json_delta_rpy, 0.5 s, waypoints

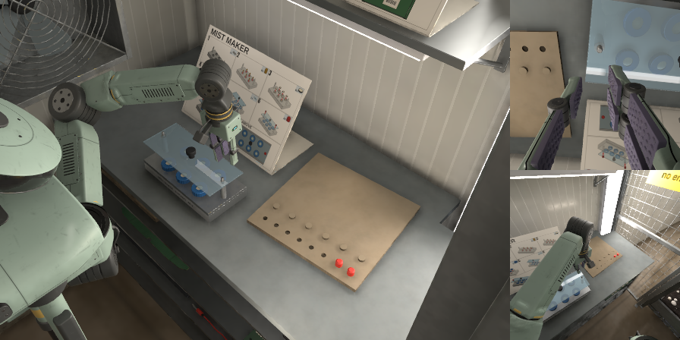R 634 -9 188, 12 1 -99, -11 99 -1, 28. Camera 33 -721 1074, 49 50 -71, 71 -70 0

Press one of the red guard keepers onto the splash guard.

{"arm": {"position": {"x": 28.8, "y": -202.1, "z": -10.3}, "rotation": {"roll": -0.8, "pitch": 4.2, "yaw": 19.5}}}
